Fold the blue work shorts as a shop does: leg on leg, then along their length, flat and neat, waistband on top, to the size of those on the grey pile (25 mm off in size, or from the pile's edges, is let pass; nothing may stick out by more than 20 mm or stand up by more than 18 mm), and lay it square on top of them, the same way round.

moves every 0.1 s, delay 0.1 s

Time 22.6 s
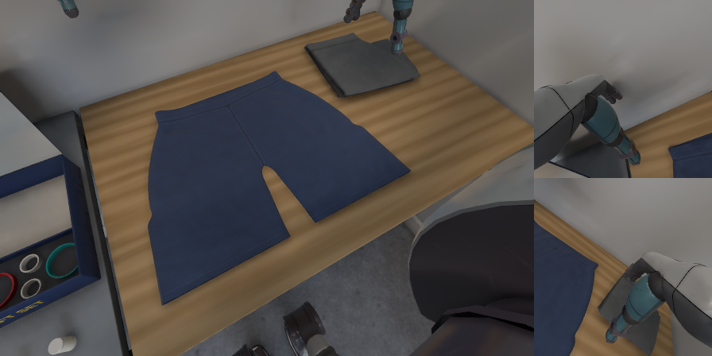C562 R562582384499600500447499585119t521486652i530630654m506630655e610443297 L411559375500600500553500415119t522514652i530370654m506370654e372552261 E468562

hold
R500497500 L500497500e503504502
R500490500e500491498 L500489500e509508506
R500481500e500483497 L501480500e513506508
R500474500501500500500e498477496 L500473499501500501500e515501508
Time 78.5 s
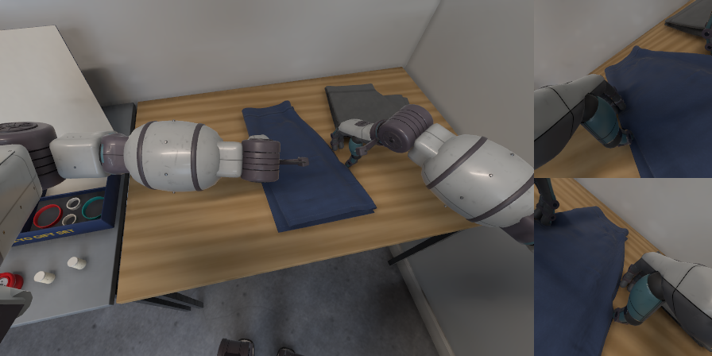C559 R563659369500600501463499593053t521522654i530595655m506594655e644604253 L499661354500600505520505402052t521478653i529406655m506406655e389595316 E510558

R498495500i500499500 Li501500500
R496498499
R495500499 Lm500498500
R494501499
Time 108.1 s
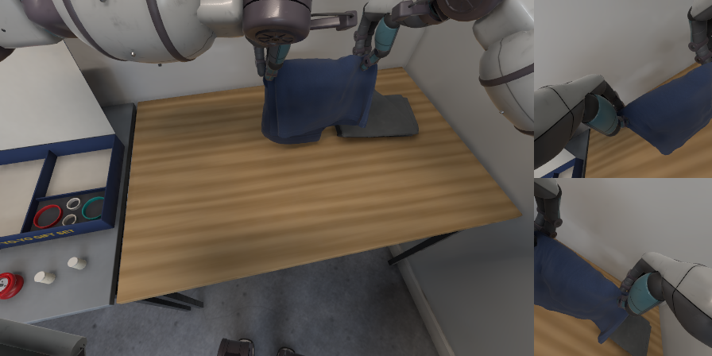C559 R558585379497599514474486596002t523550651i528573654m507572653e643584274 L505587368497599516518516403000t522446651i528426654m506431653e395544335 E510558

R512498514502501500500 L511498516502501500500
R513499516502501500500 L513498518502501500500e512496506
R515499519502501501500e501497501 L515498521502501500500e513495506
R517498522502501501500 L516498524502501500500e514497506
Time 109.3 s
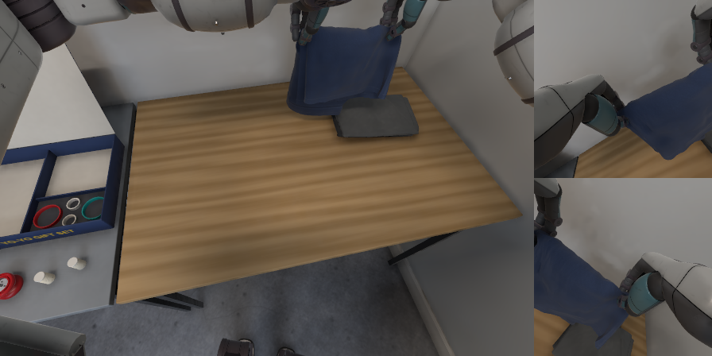C559 R580583409496597522478477595002t523550651i529573654m507572653e641582278 L526585400496597524514524404000t522446651i528426654m506431653e416542343 E510558

R527501534504501500500 L526500538503502500500e528500506
R527501534 L526500538503502500500e528500505
R527502533503502500500 L525501537504501500500e530501505
R526502533504502500500 L524501536504501500500e529502504
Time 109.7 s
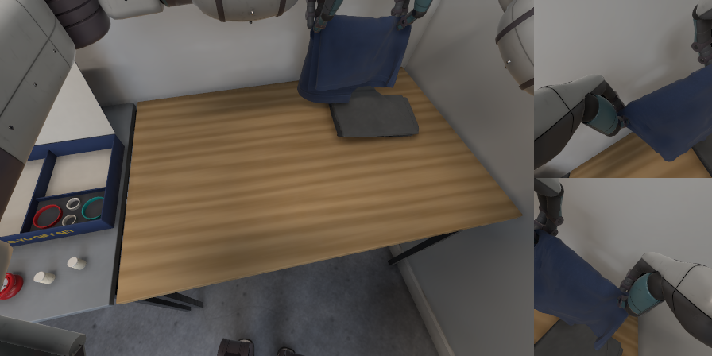C559 R592584425496597526480474594002t523550651i529573654m507572653e637579285 L538586418495596527512527405000t522446651i528426654m506431653e431542346 E510558

R525502531504502500500 L524502534e529502503
R524501530 L523500533503501499500e528501502
R522502528503501500500 L521501530504501499500e526502501
R521503526503502500500 L519502528504501500500e526503501
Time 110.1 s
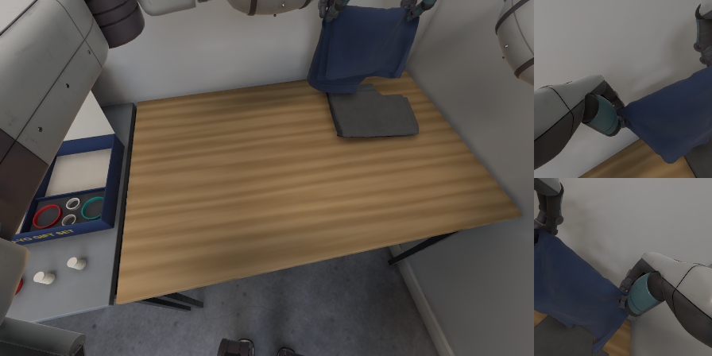C559 R602585437496596529481471594002t523550651i529573654m507572653e632577291 L547586431496595530511530405000t522446651i528426654m506431653e444542347 E510558

R519502523503502500500 L518502526503501500500e526503500
R518504521503501500500 L517503524503502500500e524503500
R516501520503501500500 L516502521
R514504517503501500500 L513504518503501500500
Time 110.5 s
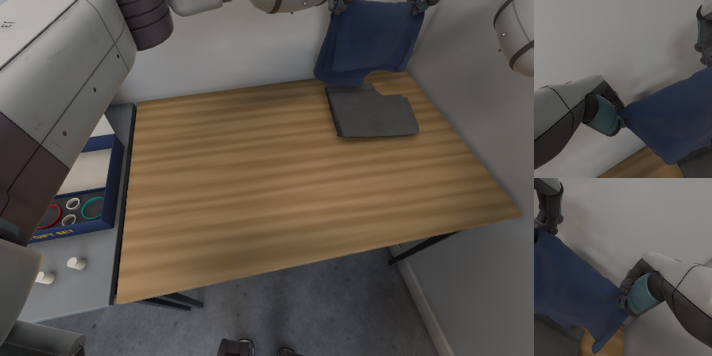C559 R609585446495595532483468593002t523550651i529573654m507572653e628575294 L554587441496594533509533406000t522446651i528426654m506431653e452543347 E510558

R511503514503501500500 L511503516
R511503512 L510503514502501500500
R510502510502501499500 L509502511502501500500
R508502509502501500500 L507502509
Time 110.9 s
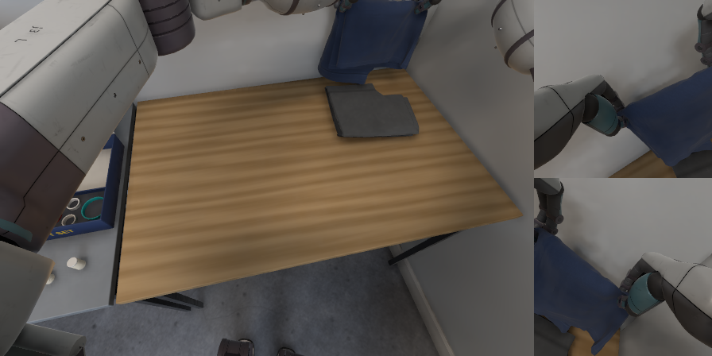C559 R614587452496594535484465592002t523550651i529573654m507572653e624573299 L559589448496594535507535407000t522446651i528426654m506431653e462544346 E510558

R506502507 L505502507502500500500
R505501506501501500500 L505502506502501500500
R505501504 L504501505
R503502503501501500500 L503501504
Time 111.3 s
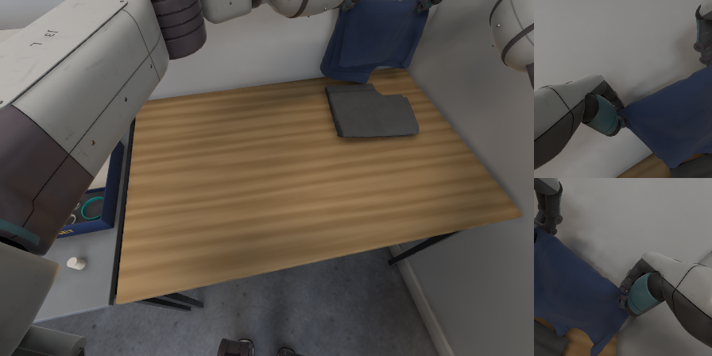C559 R616588455496593536485464592002t523550651i529573654m507572653e622573301 L561590450496593536507536407000t522446651i528426654m506431653e465545346 E510558

R502501502 L502501502501500500500
R502501501 L501501501
L501500500
hold
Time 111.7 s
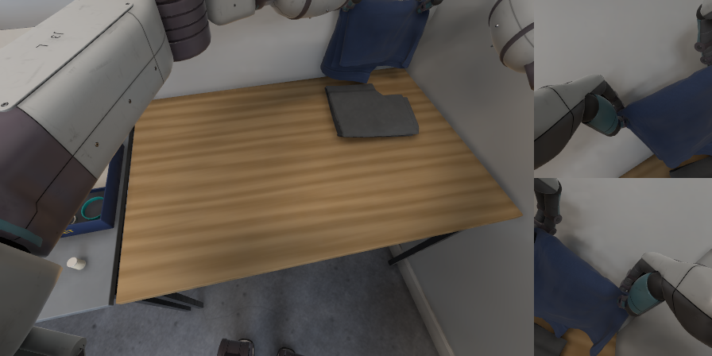C559 R617588456496593537485463592002t523550651i529573654m507572653e622573301 L562590451496593537507537407000t522446651i528426654m506431653e466546345 E510558

hold
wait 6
R500503500 L500502500
R500506500 L500506499e499500500
R500509499 L500509499e499501500
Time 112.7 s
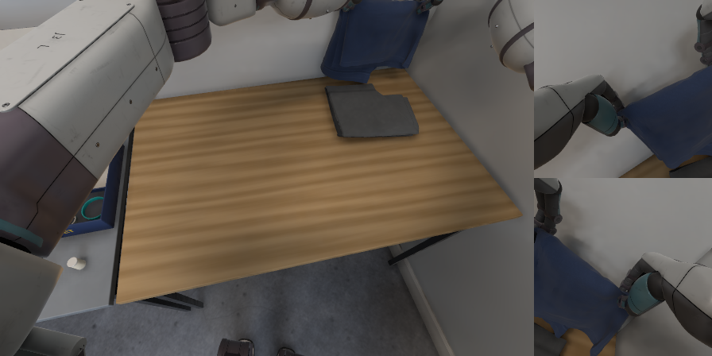C559 R617590456496593537485463592002t523550651i529573654m507572653e621573301 L562591451496593537507537407000t522446651i528426654m506431653e467546345 E510558

R500509499 L499509500
R500509499 L499509500
R500510499 L500510499
R500511499 L500511498
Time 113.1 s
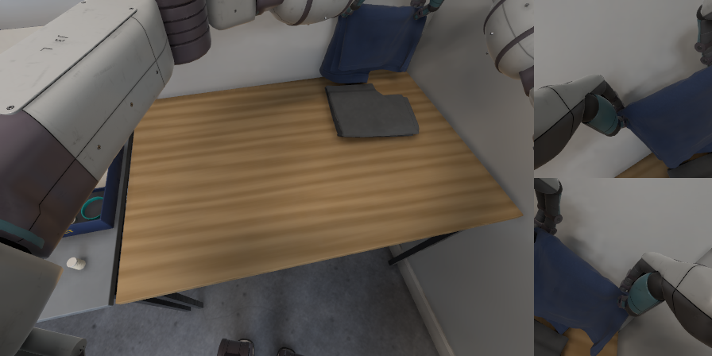C559 R617594456496593537485463592002t523550651i529573654m507572653e621575300 L562595451496593537507537407000t522446651i528426654m506431653e467548345 E510558

R500512498 L500512498
R500513498 L500513498
R501514497 L500514498
R501514497 L500514497
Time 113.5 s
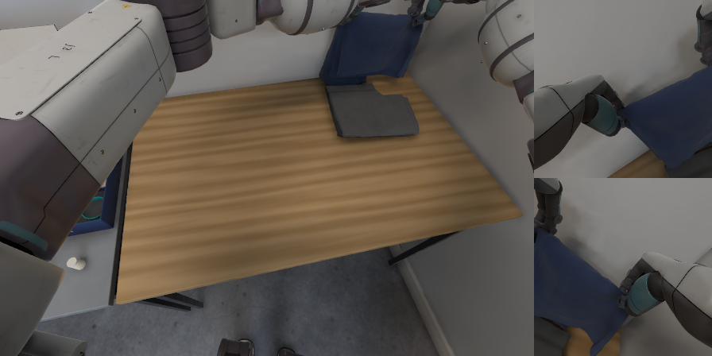C559 R617599455496593537485463592002t523550651i529573654m507572653e621578299 L562601450496593537507537407000t522446651i528426654m506431653e467551345 E510558

R501514495 L500515495e498505499
R500514494501500500500 L500514494
R501513492 L501513493
R502512489501500500500 L501513489501500500500
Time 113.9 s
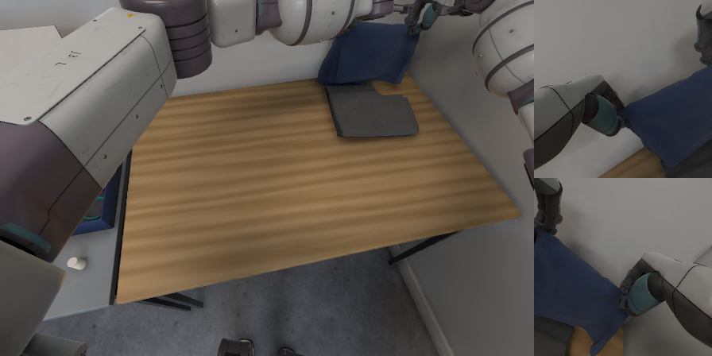C559 R617605453496593537485462591002t523550651i529573654m507572653e623582296 L563607448496593537507537407000t522446651i528426654m506431653e466554345 E510558

R502511487501500500500 L502511486
R502509485502500500500e514510483 L501510485502500500500
R502509484 L501509485
R503507484 L501508484501500500500
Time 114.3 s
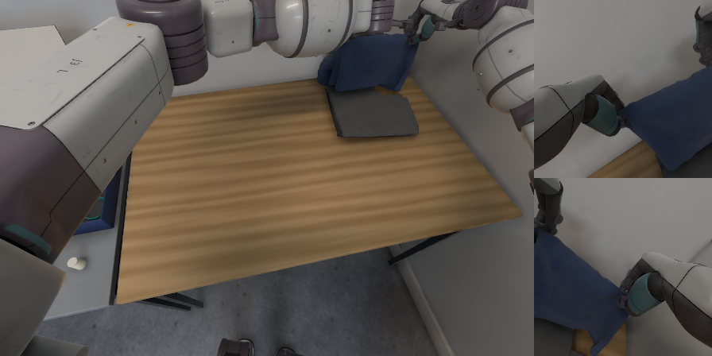C559 R618609448496592539485461591002t523550651i529573654m507572653e626586291 L563611443496592539507539408000t522446651i528426654m506431653e464556345 E510558

R501508484501500500500t503528487 L502507484
R502507484 L501508484501500500500e495501501
R502507484 L501508484
R503506484501500500500 L502507484
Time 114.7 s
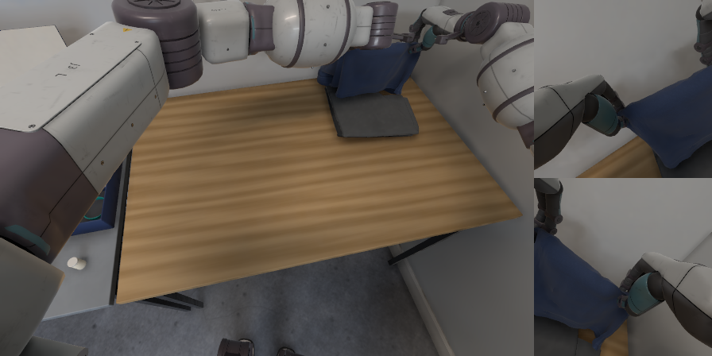C559 R619613441496591540485460590002t523550651i529573654m507572653e632591283 L564614436496591541507541409000t522446651i528426654m506431653e461558345 E510558

R502507485 L502507485500500501500
R502508485 L501508486
R501507486501500501500 L501508486501500500500
R501506487 L501507487
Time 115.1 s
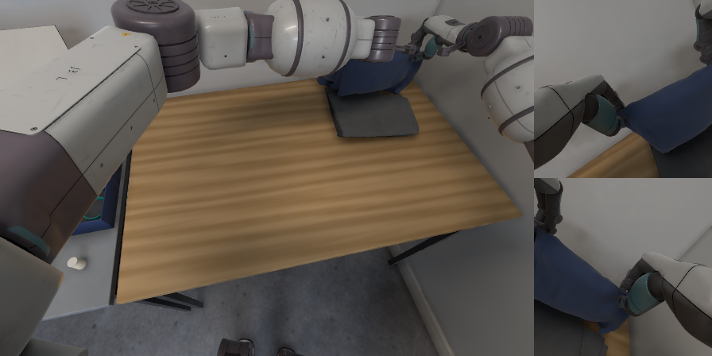C559 R619616436496591541485459590002t523550651i529573654m507572653e635593278 L564617431496591541506541409000t522446651i528426654m506431653e460559345 E510558

R501507487 L501507487501500500500
R501506488501500500500 L501507488e499501500
R501507488 L501507488501500501500
R502506489501500500500 L501506489
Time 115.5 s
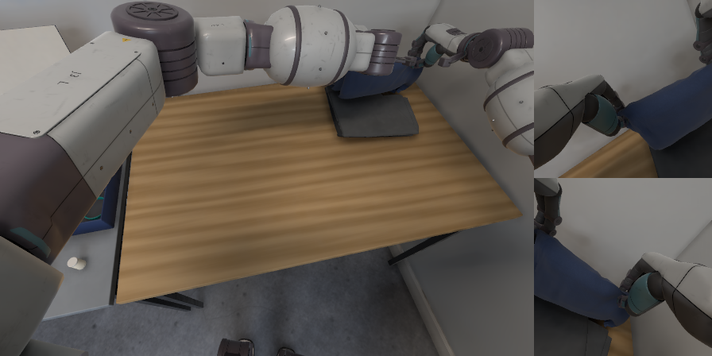C559 R620619430495590543486457589002t523550651i529573654m507572653e638597271 L565620425495590543506543410000t522446651i528426654m506431653e459561345 E510558

R502505490501500500500 L502506490501500500500
R501506490501500500500 L501506491501500500500
R501505491502500500500 L500506491
R501504492 L500505492501500500500
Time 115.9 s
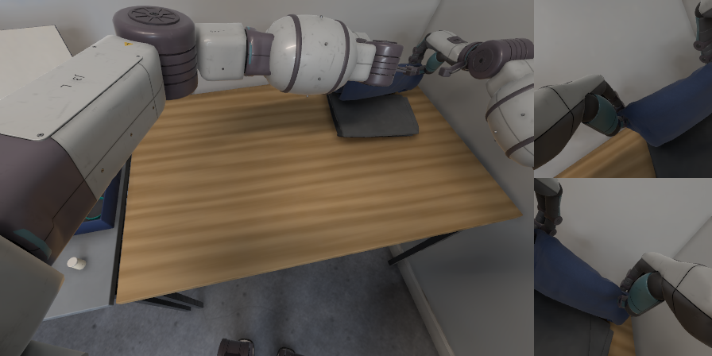C559 R620621426496590544486455588002t523550651i529573654m507572653e640599266 L565623421495590544506544411000t522446651i528426654m506431653e459563344 E510558

R501504493 L501504493501500500500
R501502496 L501502496
hold
hold
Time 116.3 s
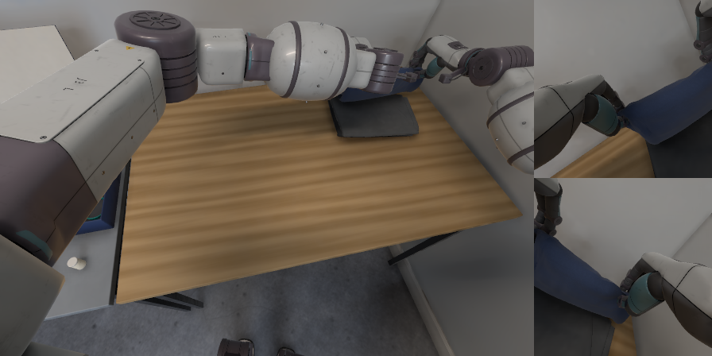C559 R621622424495589545486455588002t523550651i529573654m507572653e641600264 L566624420495589545506545411000t522446651i528426654m506431653e459564344 E510558

hold
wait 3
R500502497501500500500 L500501497501500500500
R500504494 L500504494
R501506492 L500506492
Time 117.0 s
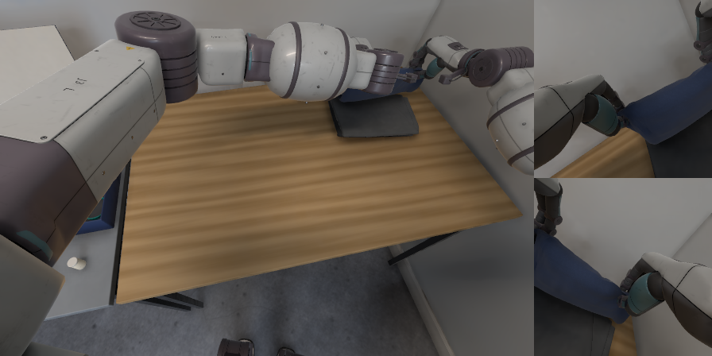C559 R620624423495589545486455588002t523550651i529573654m507572653e641600262 L566625418495589545506546411000t522446651i528426654m506431653e459565344 E510558

R502505492501500500500 L501506492501500500500e501501500
R502507491 L501507491
R501509490501500500500 L501509489501500500500
R502508489502500500500 L501509489501500500500
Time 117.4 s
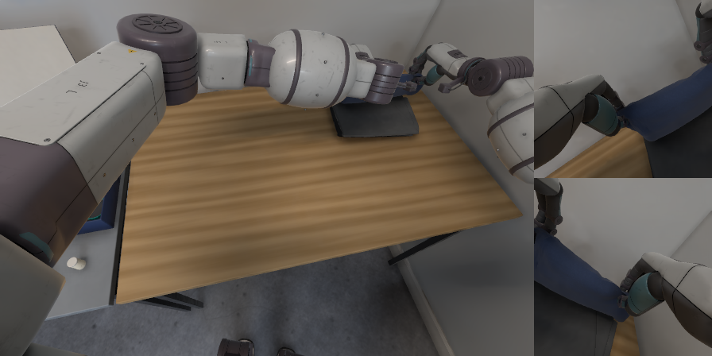C559 R621626420495589546486454588002t523550651i529573654m507572653e642601260 L566627416495589546506546412000t522446651i528426654m506431653e459565344 E510558

R501509488 L501510488502500501500
R501510488502500501500 L501511488
R502510487e506502486 L502511487502500500500
R502512486502500500500e506502484 L501511487502500500500
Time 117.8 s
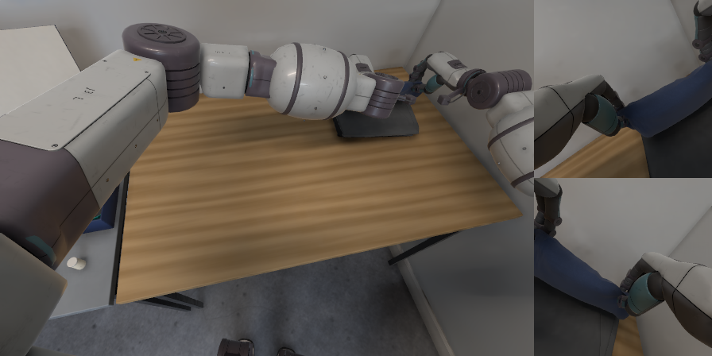C559 R621630416495587548486451586002t523550651i529573654m507572653e644603254 L566631411495587548506548413000t522446651i528426654m506431653e459569343 E510558

R502511486502500500500 L501512487502500500500
R501513486502500500500 L501513486502500500500e504506498
R502513486502500500500m500489496 L501514486502500501500
R501513487503500500500 L502512487503499501500
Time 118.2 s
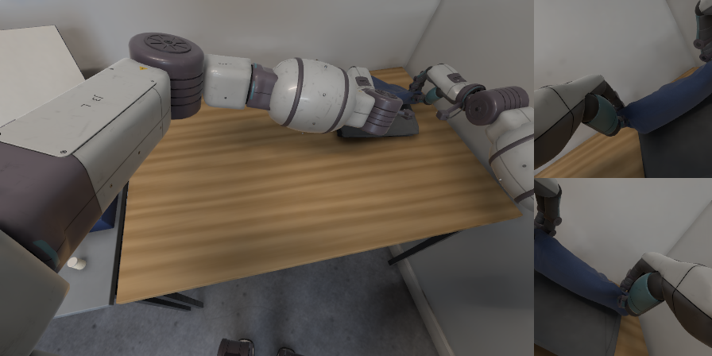C559 R622636409495586551486449585002t523550651i529573654m507572654e646605246 L567637405495586551506552415000t522446651i528426654m506431653e460572342 E510558

R502513486503500501500 L501513487
R502513487t503529487i500476490 L501513486502500500500
R502512487502500500500 L501513487502500500500
R501512487503500500500 L502513487503500500500
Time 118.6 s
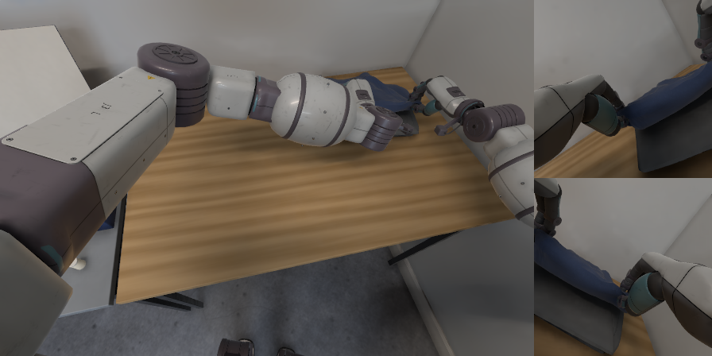C559 R622640405494584554486446583001t523550651i528573655m506571654e647607241 L567642400494584554506554416000t522446651i528426654m506431653e461576341 E510558

R501512487503500500500m500489495 L502513488503500500500e505506497
R502511488502500500500 L501512488503500501500
R502510488502500500500i501475490 L501510488502500501500
R501510489502500500500 L501510488
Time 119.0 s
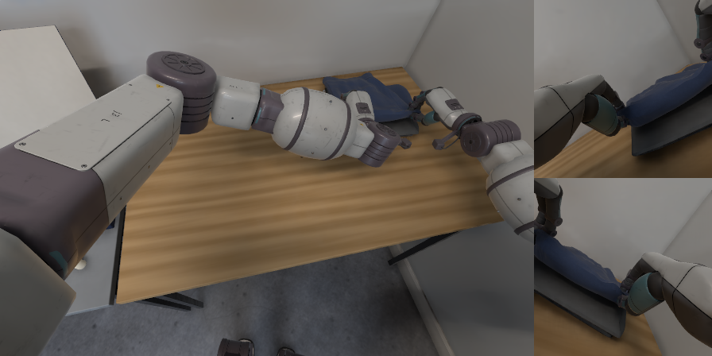C559 R623645400494582557486443581001t523551651i528573655m505571654e647610234 L568647395494582557506557418000t522446651i528426654m506431653e464580339 E510558

R501510489502500500500t503529487m501489495 L501509489502500500500
R501507490 L501508490
R501507490501500501500m501489495 L501508490502500500500
R501505492t502530486i499475489 L501505492
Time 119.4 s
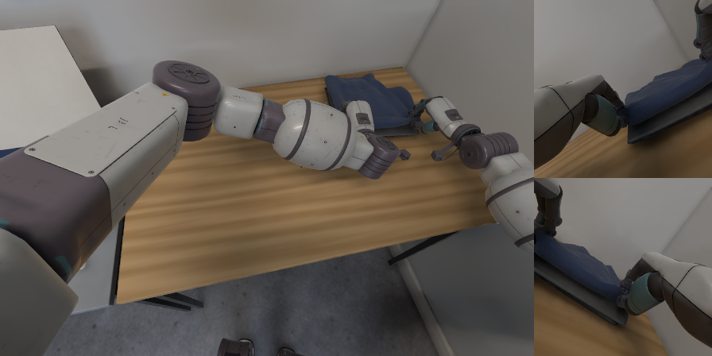C559 R623649396494581559486441580001t523551651i530573655m505570654e647611231 L569650391494581559506559419000t522446651i528425654m506431653e464582338 E510558

R501506493501500500500 L501505493501500500500
R501503495 L500503496
hold
hold
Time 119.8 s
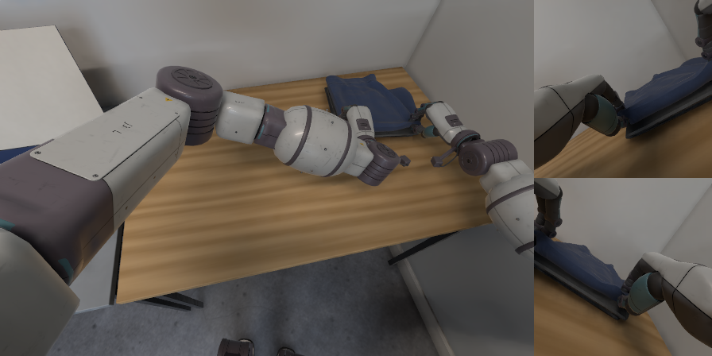C559 R624650394494580560487440579000t522550651i524573655m505569654e647612228 L569652389494580560506560420000t522446651i528425654m506431653e465584337 E510558

R500501500
R501501500500500500500
R501502497501500500500 L500501497501500501500e502498501
R501503494502500500500 L500503495502500501500e503499500
R500504492 L500504493
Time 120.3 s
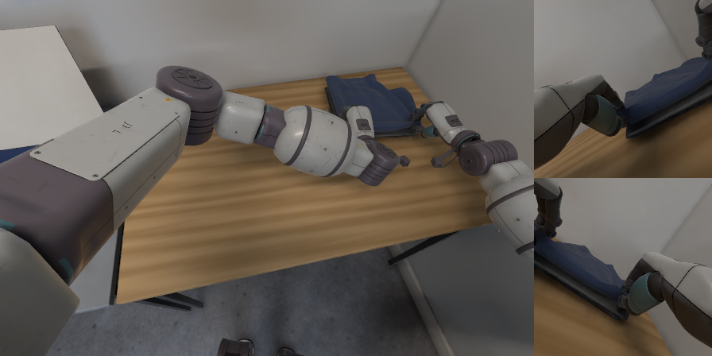C559 R624651393494579561487439578000t522550651i524573655m505569654e647612226 L569652388494579560505561421000t522446651i528425654m506431653e466584337 E510558

R500503493 L499503493
R500503494 L498503493
R500503494 L498503494
R500501496 L499502496
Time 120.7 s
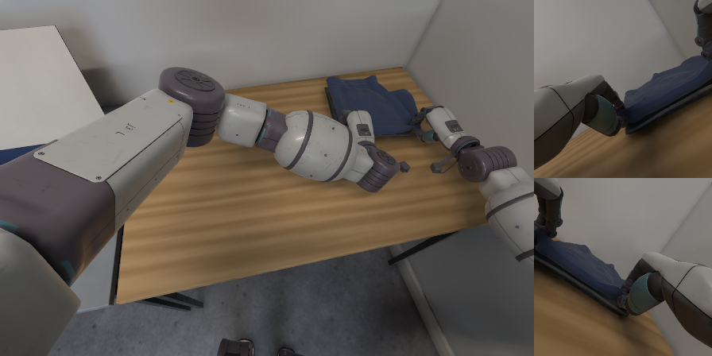C559 R623652390494579561487438578000t522550652i524573655m505569654e647613224 L569653386493579561505562421000t522446651i528425654m506432653e466585337 E510558

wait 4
L500500499
Rt504528487i504476490 Lt504475488i501523491
Rt502517494i504483494m501495498 Lt502487495i501516495m500503499
Rt500501500i503494498m501501500 L500499500t500504501i502506499m500497501
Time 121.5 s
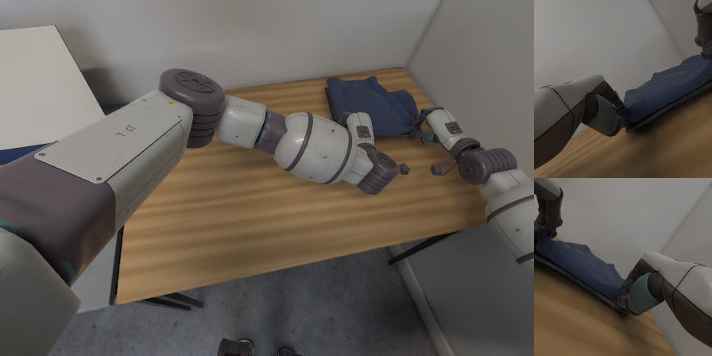C559 R623652390494579561487438578001t522550652i526573655m505569654e647613223 L568654385493579561505562421000t522446651i529425655m506431653e466586337 E510558

R501499500t499489502i503504500m501507501 Lt499515502i501497500m500491501
R500498500t498493501i503500499m500504500 Lt499512502i501501500m500495501
Rt498490501i503504500m500506500 L500499499t499514502i500496500m500494501
Rt499497500i501501500m500502500 Lt500504501i500499500m500498501
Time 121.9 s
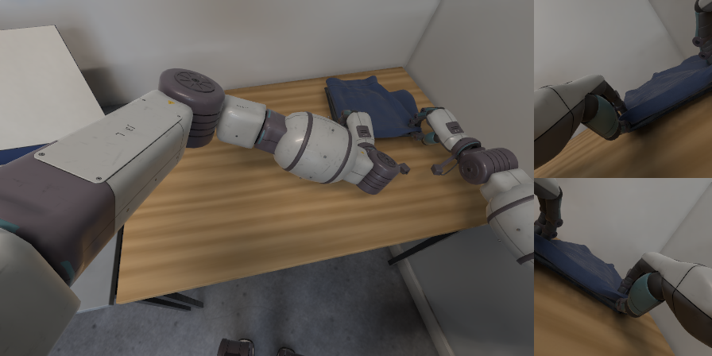C559 R623652390494579561487438578013t521541653i530574654m506575654e647613223 L568653385493579561505562421014t521460653i530425655m506425654e466585337 E510558

R500499500t500496500i500504500m500504500 L500498500t500504500i500495500m500495500
R500498500t500494500i499507500m500506500 Lt500505500i500493500m500493500
Rt500491500i500510500m500509500 L500498500t500509500i500490500m500491500
R500499500t500492500i500509500m500508500 Lm500493500
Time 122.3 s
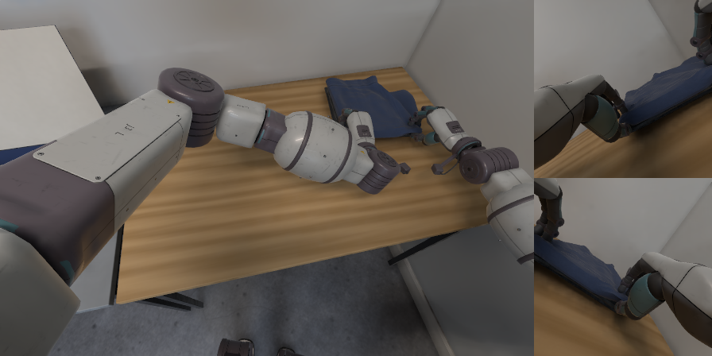C559 R623651390494579561487438578024t521536653i530580654m506580654e647613223 L568653385493579561505562421026t521465653i530419655m506419654e466585337 E510558

R500498499 L500498500
R500497499 L500497499
R500495498499500500500 L500495498499500499500
R500494496497500500500 L501493496498500499500
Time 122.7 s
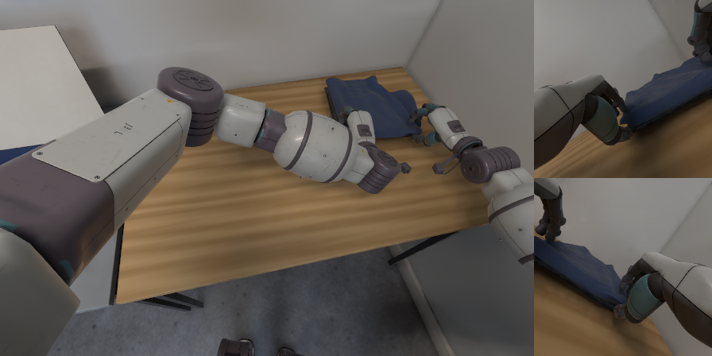C559 R623650389494579561487438578037t521530653i530587654m506587654e647613223 L568652384493579561505561421037t521471653i530413655m506413654e465585337 E510558

R500491495496500500500 L501491496496500500500e498492503
R500489495495500500500 L501489494495500500500e497491504
R500486495494500499500 L501486495494500499500e495491504
R500485494492500499500 L500485494493500499500e493492504
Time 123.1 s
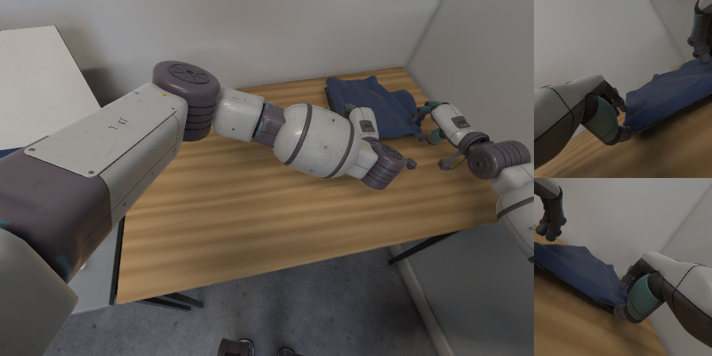C559 R623647387494582557487443581037t521530653i530587654m506587654e649611222 L569648382494582557506557418037t521471654i530413655m506413654e464582338 E510558

R501482495491500499500 L500482495491500499500e493490504
R501481495491500500500 L500483494490500499500e493491504
R500482496490500500500 L501483496490500499500
R500484497490500499500 L501484497491500499500
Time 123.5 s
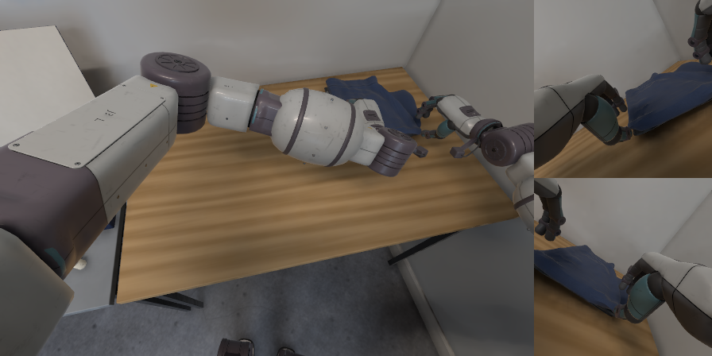C559 R624640384495589546486454588037t521530653i530587654m506587654e653605223 L569642380495589546506546412037t521471654i530413655m506413654e461579340 E510558

R500485499491499499500 L501485498492500499500
R500487499493499499500 L500488499493500499500
R500490499495500500500 L500491499495500500500
R499494499497500500500 L500493499497500500500
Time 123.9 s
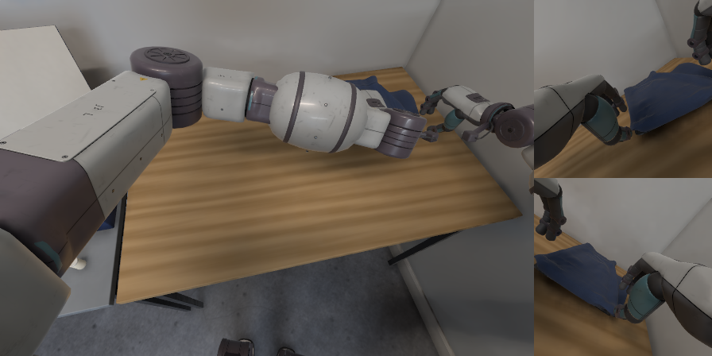C559 R624634383496594535485465592037t521530653i530587654m506587654e656599228 L569636378496593535507536407037t521471654i530413655m506413654e459576341 E510558

R500497500
hold
hold
hold
L496500499500501500500
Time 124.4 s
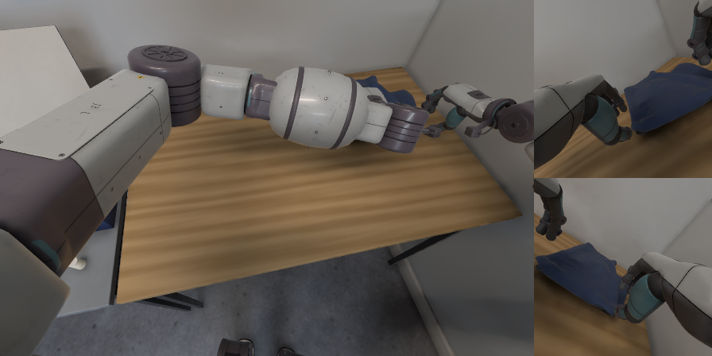C559 R624634383496594534485466593037t521530653i530587654m506587654e656598228 L569635378496594534507534406037t521471654i530413655m506413654e458576341 E510558

L491499498500502500500e489496502
L486499497500503500500e483495503
L483499497500503500500e479495503
L480500497501504500500e475497502
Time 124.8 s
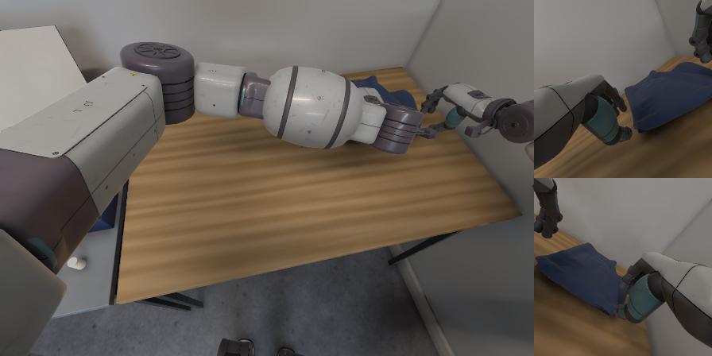C559 R624633383496594534485466593037t521530653i530587654m506587654e656598228 L565635377497594535504535406037t521471654i530413655m506413654e452574342 E510558

L477499497501504500500e471496501
L474500498500505499500e467496500
L472501499500506499500e464495499
L469503500501506500500e461495498
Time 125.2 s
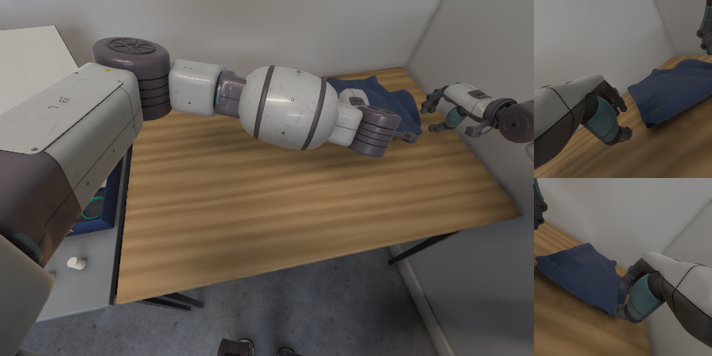C559 R624633383496594534485466593037t521530653i530587654m506587654e656598228 L556634376500593536498536407037t521471654i530413655m506413654e439573342 E510558

L467503501501506500500e459494497
L466504503501507500500e457494495
L465504505501507500500e455493493
L464505506501507499500e454492490
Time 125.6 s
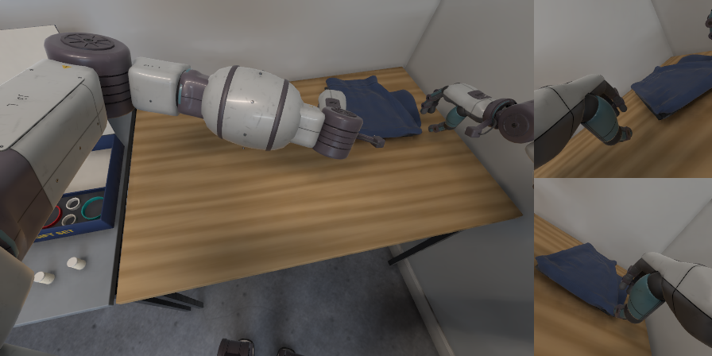C559 R624633383496594534485466593037t521530653i530587654m506587654e656598228 L543636377504593537489537408037t521471654i530413655m506413654e422570340 E510558

L464505507500507499500e454492489
L464507508500507499500e455493487
L465508509501508500500e456492486
L466507509501508500500e458493484
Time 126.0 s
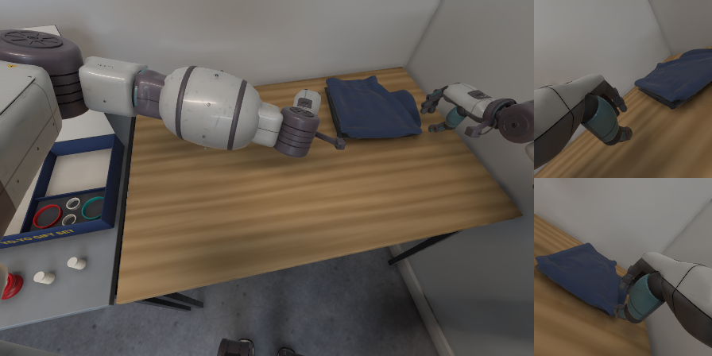C559 R624634383496594534485466593037t521530653i530587654m506587654e656598228 L530638379508592538481538410037t521471654i530413655m506413654e408568337 E510558

L467508509501507499500e461494483
L469508510501507499500e465495483
L472507510501507499500e469494484
L475507509501506500500e473495486
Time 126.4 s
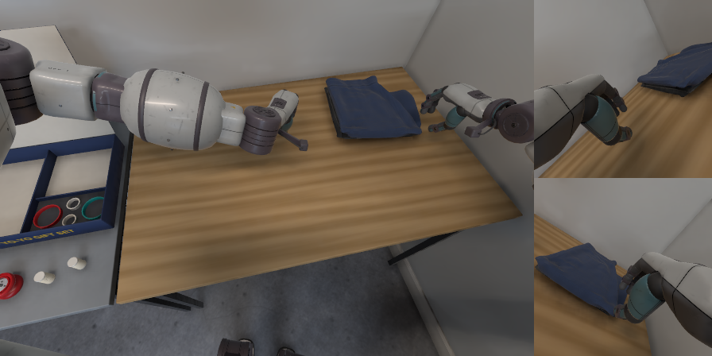C559 R624633383496594534485466593037t521530653i530587654m506587654e656598228 L515641384513591538471540413037t521471654i530413655m506413654e389565329 E510558

L477506509501506499500e476496486
L480506508500505499500
L482505507500505500500
L485505505501504500500
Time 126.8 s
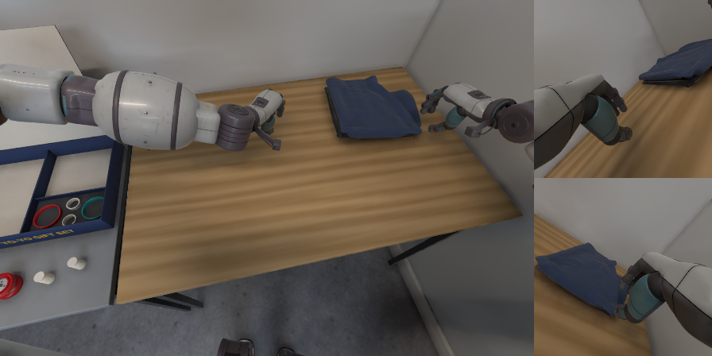C559 R624633383496594534485466593037t521530653i530587654m506587654e656598228 L507644387516591538464541416037t521471654i530413655m506413654e381563324 E510558

L487504505501504500500
L491504504500503499500
L493502504500502499500
L496502502500501500500
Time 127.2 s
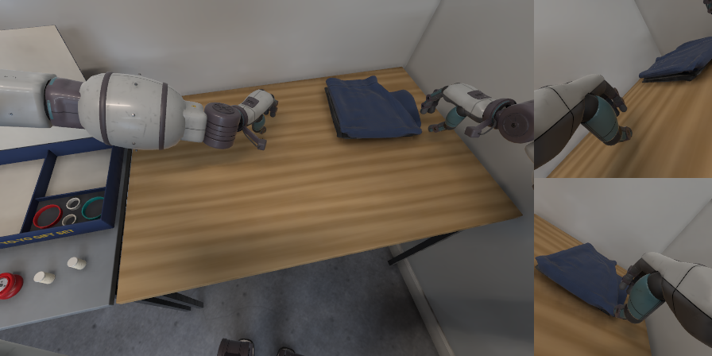C559 R624633383496594534485466593037t521530653i530587654m506587654e656598228 L502645389518591538460542418037t521471654i530413655m506413654e377563321 E510558

hold
hold
Lt501500500i500499500
Lt519492500i500487501m500494502
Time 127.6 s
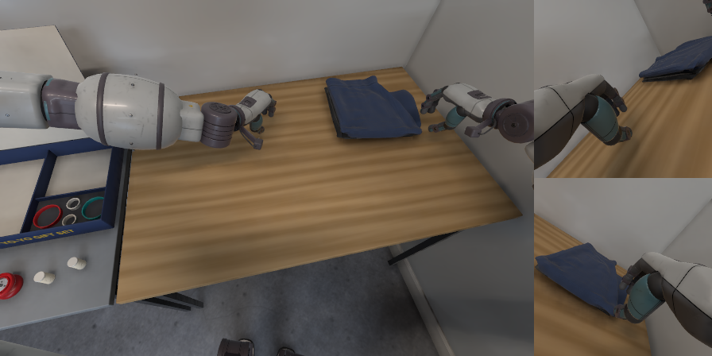C559 R624634383496594534485466593037t521530653i530587654m506587654e656598228 L501646390518591538460542419038t521471653i530413655m506413654e376563320 E510558

Lt549470491i502457496m500471505
Lt563446473i505433483m500430495
Lt546429453i507428467m500412475
Lt504426445i505455473m501437474
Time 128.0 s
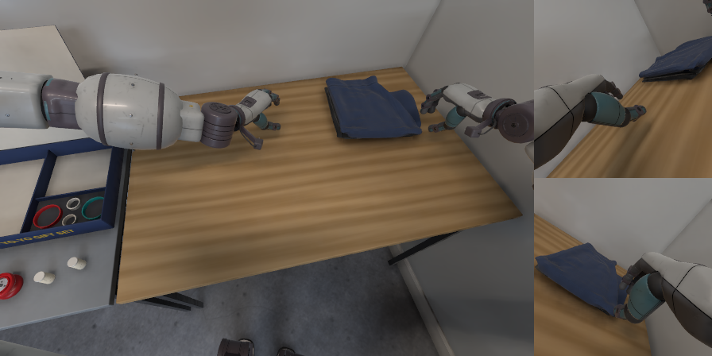C559 R624633383496594534485466593037t521530653i530587654m506587654e656598228 L501646390519591538460542419055t588422630i534346640m506346652e376563320 E510558

Lt491453461
Lt483476481i501493492m500488489
Lt490494498i501495494m500491491
Rt501500500
